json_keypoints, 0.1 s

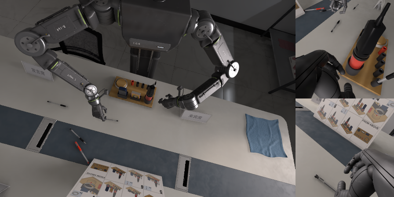R 396 -204 84, -3 35 -94, 99 11 1, 9, tips 14 24 91, 15 54 92, 5 37 62, -8 34 56, -18 33 50. L 260 141 152, -69 -13 -71, -51 78 36, 11, tips 14 -23 90, 15 -56 91, 5 -36 62, -8 -33 56, -17 -33 50. Base. Camera 623 -45 935, -40 10 -91, -7 99 14
{"right": {"points": [399.4, -246.4, 196.2, 381.1, -205.8, 83.8, 410.1, -202.6, 84.0], "thumb": [14.5, 23.9, 90.7], "index": [15.0, 54.4, 91.5], "middle": [4.8, 36.9, 62.0], "ring": [-8.3, 34.0, 55.5], "little": [-17.9, 33.0, 50.4]}, "left": {"points": [343.0, 156.5, 236.6, 251.8, 153.4, 157.2, 267.6, 129.4, 146.0], "thumb": [14.3, -22.7, 90.5], "index": [14.5, -55.9, 91.4], "middle": [5.5, -36.3, 61.9], "ring": [-8.0, -33.4, 55.8], "little": [-17.5, -32.9, 49.8]}, "base": [0.0, 0.0, 0.000]}

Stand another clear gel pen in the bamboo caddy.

{"right": {"points": [398.4, -255.2, 188.0, 384.0, -224.9, 71.8, 413.2, -224.8, 71.9], "thumb": [14.5, 23.8, 90.8], "middle": [4.8, 37.0, 61.5], "ring": [-8.3, 33.6, 54.8], "little": [-17.7, 33.0, 50.5]}, "left": {"points": [343.0, 156.5, 236.6, 251.7, 153.5, 157.3, 267.6, 129.3, 146.0], "thumb": [14.3, -22.5, 90.5], "middle": [5.5, -36.3, 62.0], "ring": [-8.0, -33.3, 55.8], "little": [-17.3, -32.9, 49.8]}, "base": [0.1, 0.0, 0.000]}
